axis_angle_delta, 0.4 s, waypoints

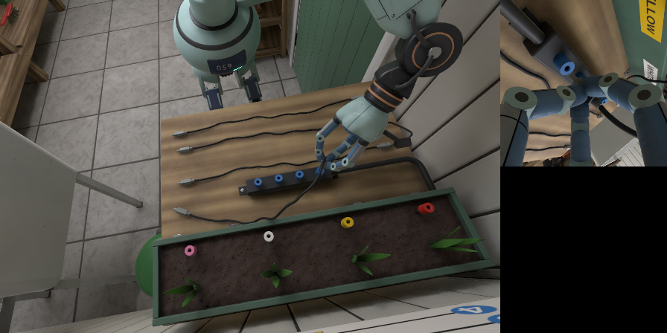R 576 117 871, 23 -57 -79, 25 -75 61, 1, tips 0 -5 141, 11 1 144, -11 2 144. Base. Camera 747 -68 1353, -40 4 -92, 28 96 -8

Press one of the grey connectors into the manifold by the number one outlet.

position: 0.0 -0.1 -0.1; rotation: 0.98 0.14 0.16 0.1; gripper: 1.3; thumb: 0.0 1.1 -0.7; index: -2.7 -1.0 -2.0; middle: 2.7 -1.1 -2.0
